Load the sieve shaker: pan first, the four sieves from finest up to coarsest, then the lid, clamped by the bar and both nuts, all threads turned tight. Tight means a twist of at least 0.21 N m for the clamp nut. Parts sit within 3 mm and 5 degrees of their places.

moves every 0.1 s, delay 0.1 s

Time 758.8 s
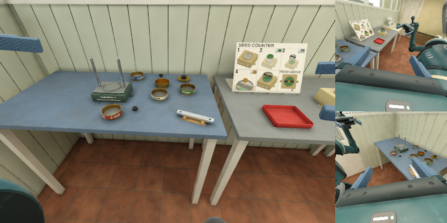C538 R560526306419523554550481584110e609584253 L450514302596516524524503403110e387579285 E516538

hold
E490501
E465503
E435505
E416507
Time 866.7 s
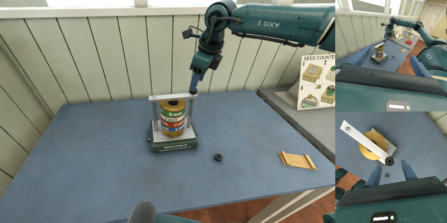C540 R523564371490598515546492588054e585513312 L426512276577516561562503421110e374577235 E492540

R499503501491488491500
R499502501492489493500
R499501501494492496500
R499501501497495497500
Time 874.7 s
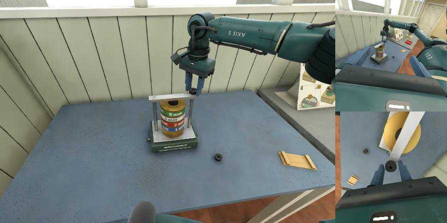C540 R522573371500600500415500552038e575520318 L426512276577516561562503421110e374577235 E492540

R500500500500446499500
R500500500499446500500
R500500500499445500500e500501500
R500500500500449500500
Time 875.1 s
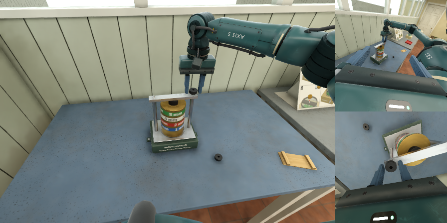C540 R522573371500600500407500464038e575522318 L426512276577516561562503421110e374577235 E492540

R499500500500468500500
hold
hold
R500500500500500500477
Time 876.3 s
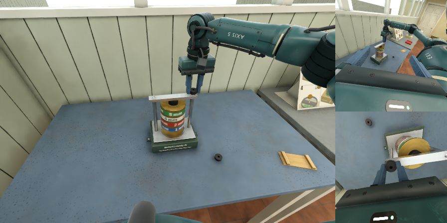C540 R522573371500600500401500510028e575521318 L426512276577516561562503421110e374577235 E492540

R500500500500556500500
R499500500500556500500
R499500500501555500500
R499500500501555500500e499494499
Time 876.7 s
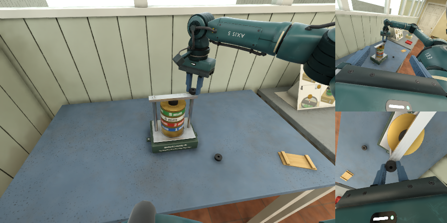C540 R522573371500600499432500574028e575520318 L426512276577516561562503421110e374577235 E492540

R499500500501556500500
R499500500501555500500
R499500500501555500500
R499500501501556500500e499493498
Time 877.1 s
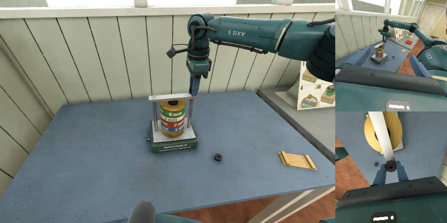C540 R522573371500600499509501600028e574518317 L426512276577516561562503421110e374577235 E492540

R499500501501556500500
R499500501501556500500
R499500501501555500500
R499500501501555499500
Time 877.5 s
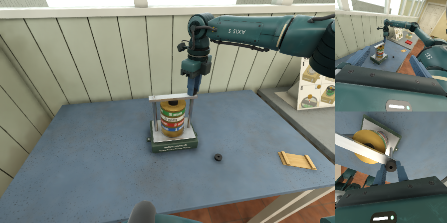C540 R522573371499600499581501559028e574516317 L426512276577516561562503421110e374577235 E492540

R499500501501555499500e497492498
R500500502501556499500
R500500502501555499500
R500500502501555499500
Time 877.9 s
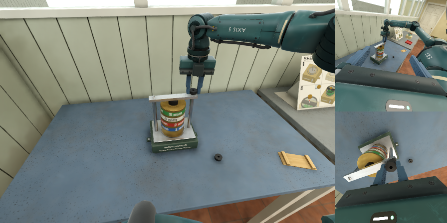C540 R521573371499600499595500470028e573513316 L426512276577516561562503421110e374577235 E492540

R500500502501556499500
R501500502501556499500e496491498
R501500501500556499500
R501500501500556499500
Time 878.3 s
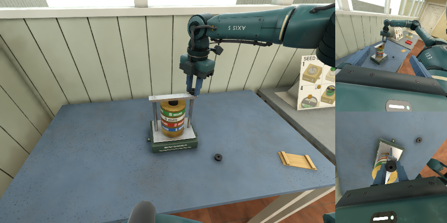C540 R521573371499600500541500409028e572510315 L426513276577516561562503421110e374577235 E492540

R501500501500556499500
R502500501500556499500
R502500501500556499500e494490496
R502500500500552499500
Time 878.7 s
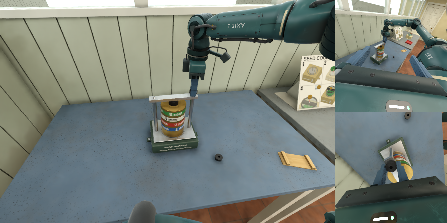C540 R521573371499600500460499408028e570506314 L426513276577516561562503421110e374577235 E492540

R502500500500532499500
R502500500500511499500
hold
hold
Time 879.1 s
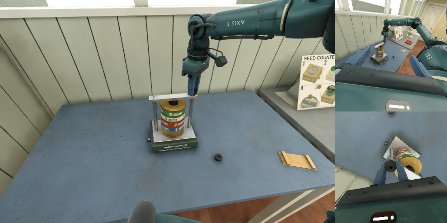C540 R521573371499600500444499417028e569505314 L426512276577516561562503421110e374577235 E492540

R502500500500500499510
hold
hold
hold
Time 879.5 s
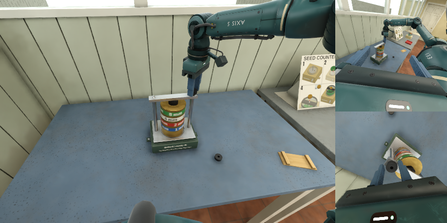C540 R522573371500600500443500418038e569505314 L426512276577516561562503421110e374577235 E492540

R499501500500496500500
R499501500500476500500
R500500500500456500500
R500500500500447500500
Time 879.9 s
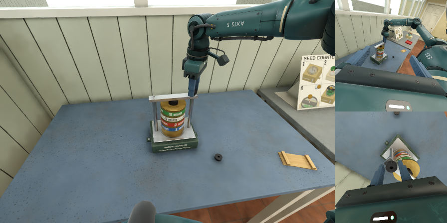C540 R522573371500600500475500403038e570507314 L426512276577516561562503421110e374577235 E492540

R500500500499445500500
R500500500499445500500
R500500500500444500500
R500500500500444500500
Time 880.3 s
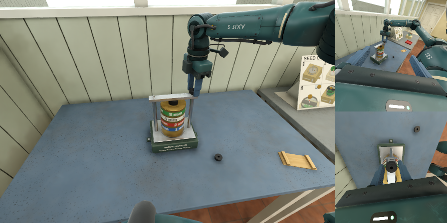C540 R522573371500600500555500416038e572511315 L426512276577516561562503421110e374577235 E492540

R500500500500445500500e502504501
R500500500500445500500
R500500500500445500500
R500500500500444500500
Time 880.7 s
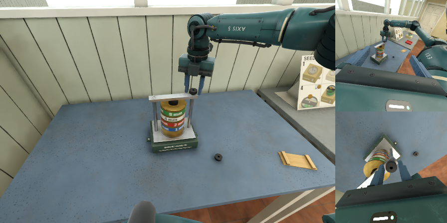C540 R522573371500600500599500485038e573513316 L426512276577516561562503421110e374577235 E492540

R500500500499445500500
R499500500499445500500
R500500500500445500500e501503501
R500500500500445500500
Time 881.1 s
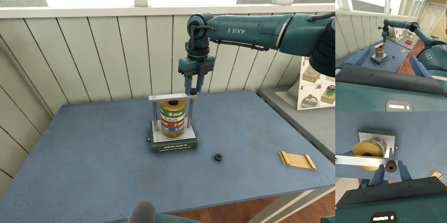C540 R522573371500600500570500571038e574516317 L426512276577516561562503421110e374577235 E492540

R500499500500445500500
R500500500500444500500
R500501500500445500500
R500501500499445500500
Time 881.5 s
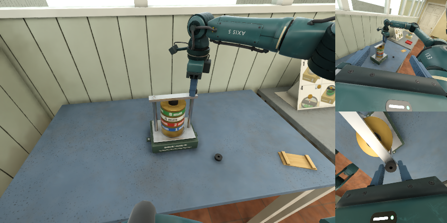C540 R522573371500600500504500600038e575518317 L426512276577516561562503421110e374577235 E492540

R500500500499445500500e500501500
R500500500500445500500
R499499500500445500500
R500500500499445500500
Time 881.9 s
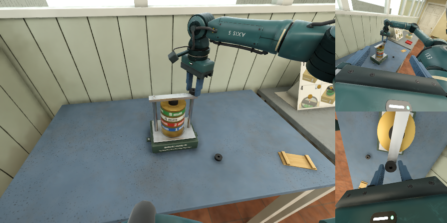C540 R522573371500600500422500563038e575519318 L426512276577516561562503421110e374577235 E492540

R500500500500445500500
R500500500500444500500
R500500500500445499500
R500500500500444499500
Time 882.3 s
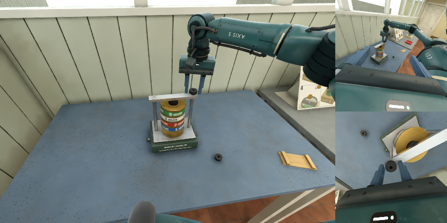C540 R522573371500600500400500494038e575522318 L426512276577516561562503421110e374577235 E492540

R499500500500448500500e500500500
R500500500499468500500
hold
R500500500500499500500
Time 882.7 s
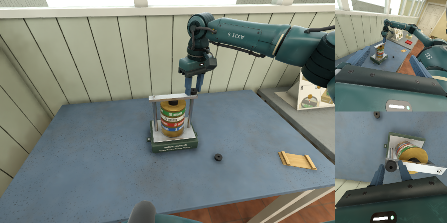C540 R522573371500600499415500447038e575522318 L426512276577516561562503421110e374577235 E492540

R500500500500500500477
R500500500
hold
hold
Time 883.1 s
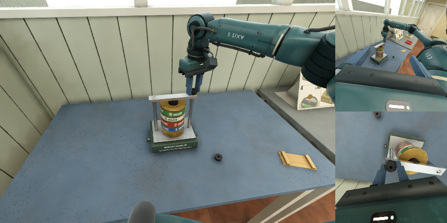C540 R522573371500600499415500447028e575522318 L426512276577516561562503421110e374577235 E492540

R500500500501504500500
R500500500501524500500
R500500500500544500500
R500500500500553500500
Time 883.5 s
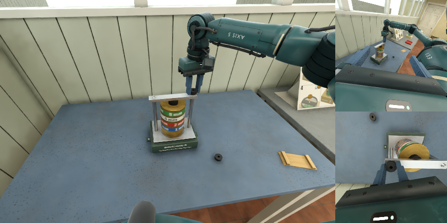C540 R522573371500600500402500479028e575522318 L426512276577516561562503421110e374577235 E492540

R500500500500555500500
R500500500500555500500
R499501500501555500500e499494499
R499501500501555500500
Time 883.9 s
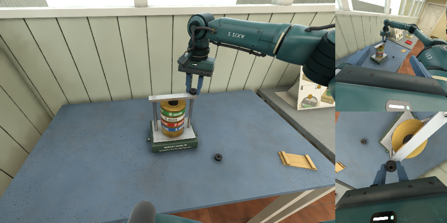C540 R522573371500600500419500558028e575520318 L426512276577516561562503421110e374577235 E492540

R499501500500555500500
R499501500500555500500
R499501500501555500500
R499501500501556500500e499494499
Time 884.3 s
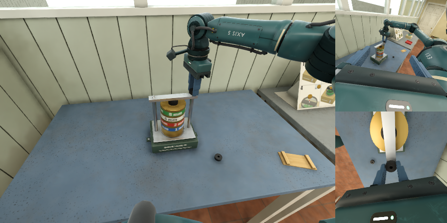C540 R522573371500600499500501600028e574519317 L426512276577516561562503421110e374577235 E492540

R499501501501556500500
R499501501501555500500
R499501501501555500500
R499501501501555500500e499494498
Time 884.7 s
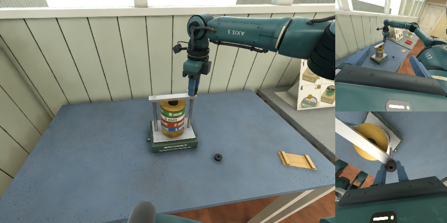C540 R522573371500600499567501575028e574517317 L426513276577516561562503421110e374577235 E492540

R499501501501555500500
R500501501501555500500
R500501501501556500500
R500501501501556500500e498492498
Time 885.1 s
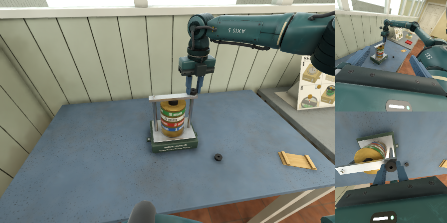C540 R522573371499600499600501490028e573514316 L426512276577516561562503421110e374577235 E492540

R500501501501555499500
R500501501501556499500
R501501501500556499500
R501501501500556500500
